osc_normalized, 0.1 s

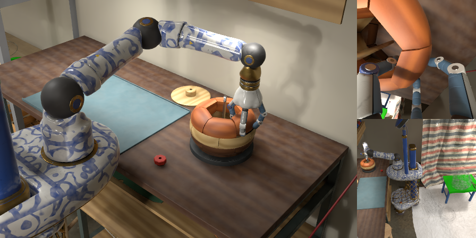R 538 -284 130, 3 1 -100, -9 -100 -2, 59, tips 0 -45 147, 29 16 146, -29 17 145. Base. Camera -484 -912 918, 63 56 -54, 67 -74 1

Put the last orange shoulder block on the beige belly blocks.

[0.000, 0.001, -0.013, -0.001, 0.001, 0.006, 0.39, 0.000, 0.000, 0.000, 0.000, 0.000, 0.000, 0.000, 0.000, 0.000, 0.000, 0.000, 0.000]
